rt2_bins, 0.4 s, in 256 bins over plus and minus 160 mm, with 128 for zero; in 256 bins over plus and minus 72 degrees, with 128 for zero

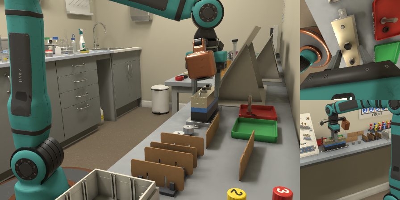R 503 369 75, 0 0 -100, 92 39 0, 54. Camera 952 -253 244, -73 65 -24, 67 74 -4

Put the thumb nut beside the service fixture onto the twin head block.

0 143 86 158 128 128 153 167
